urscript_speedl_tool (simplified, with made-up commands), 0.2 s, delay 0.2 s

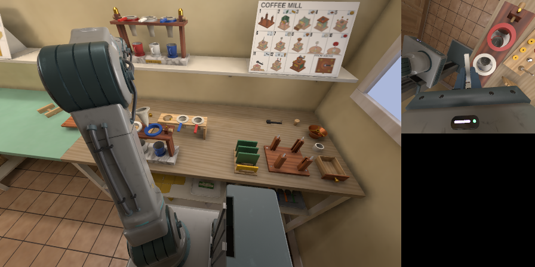R -302 372 475, -8 94 -32, -42 27 87, 10. Base. Head -83 46. Camera 1533, 0 72 70, 100 0 0

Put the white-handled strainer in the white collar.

speedl(in_tool([0.025, -0.016, 0.001, -0.04, -0.07, -0.70]), a=5)
rq_move(232)
set_base([0.000, 0.000, 0.00])
set_head([0.00, 0.00])
